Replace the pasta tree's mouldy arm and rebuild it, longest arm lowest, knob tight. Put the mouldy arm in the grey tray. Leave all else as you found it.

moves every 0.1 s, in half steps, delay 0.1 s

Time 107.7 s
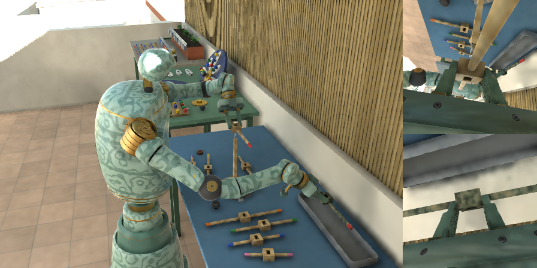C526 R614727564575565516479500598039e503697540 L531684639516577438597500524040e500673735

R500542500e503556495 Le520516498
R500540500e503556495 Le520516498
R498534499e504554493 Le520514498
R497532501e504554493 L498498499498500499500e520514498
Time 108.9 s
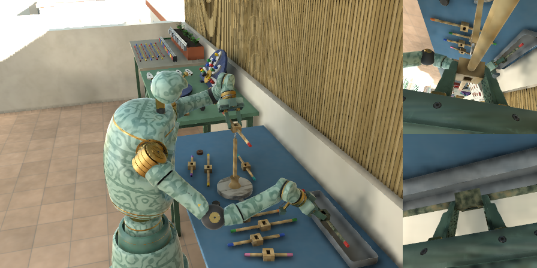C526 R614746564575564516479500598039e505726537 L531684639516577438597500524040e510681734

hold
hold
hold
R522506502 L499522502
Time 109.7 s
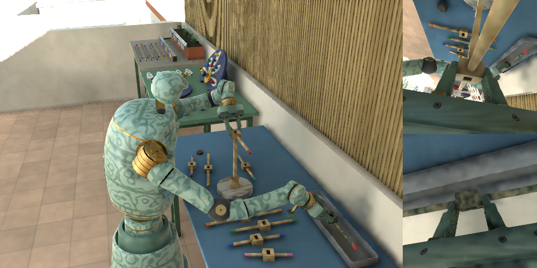C526 R624750564575565516479500598039e510722543 L531695640515577438597501524040e509686736

R517544499 L497590501
R504540498 L500604500
R501528498498500499521 L498610499501500498500
R498516499 L497612501
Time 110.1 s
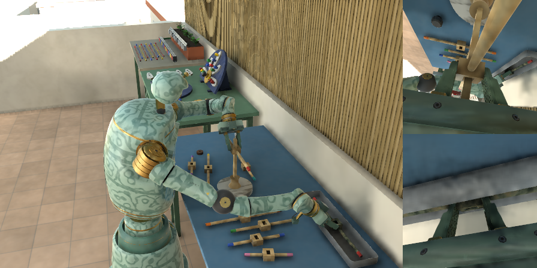C526 R628759564575564516479500598040e514718549 L531715640515577438597501524040e504698738

L497608501e462568500
L499602502
L499588502
L499562502
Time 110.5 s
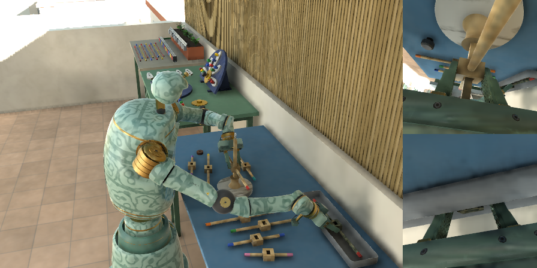C526 R628760564575564516479500598060e514718549 L531738639515576437597500524040e496713739

R496496500 L497540501502500501521
R479480496 L497518501
R456464492
R427458493501500503500
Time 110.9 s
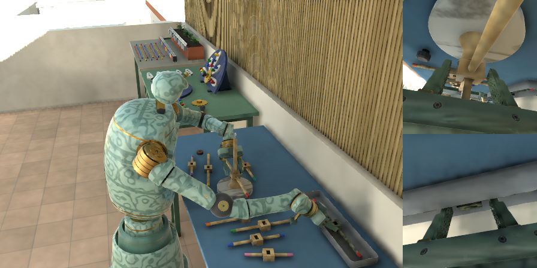C526 R625757564575564516479500598060e512720547 L531745640515577438597501524061e492717738

R408460497
R397474507500500504500 L500500500
R392490518498498508500 L498496503
R389500524498498508500 L494478517
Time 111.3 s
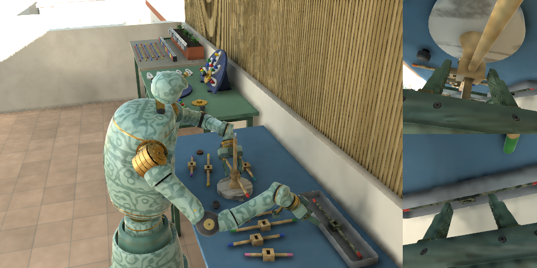C526 R605750564574566516479500598060e500731535 L531745640515577438597501524061e493717738

R390500522499498509500 L490458536
R388500522499498509500 L483448558500502500500
R391500525498498508500e447518472 L476452574500506500500
R391500525498498508500e450516474 L467472588500510500500
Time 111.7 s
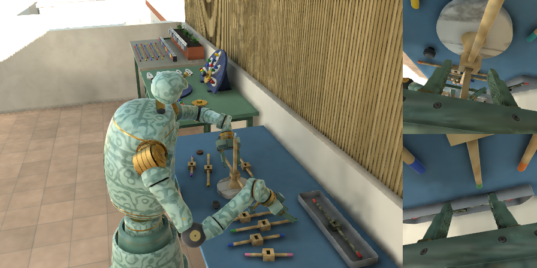C526 R581750569570570516478500597060e486739528 L528737649515577438597500523061e489710745

R389500524498498511500 L460496595500512500500
R388500522498498511500 L458510599500514500500
R393500521498498508500 L455514597500516500500
R414500518499498506500 L448522592500516500500
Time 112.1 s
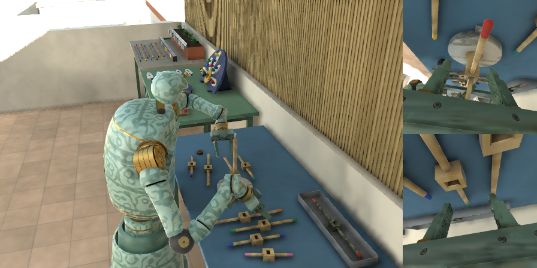C526 R558750575565574516477500597060e475742524 L520736670509577437599500514061e470694758

R441500513499498506500 L443530585500516500500
R470502507 L439542573500516500500
R489502503 L436550562500516500500
L447546545502512501500
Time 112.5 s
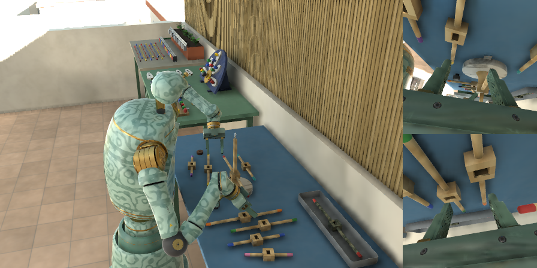C526 R547750577563576516476500597060e470744522 L508744687502576436600500504061e455672761

L460534527502510501500
L478518512
L492504505500502500500
hold
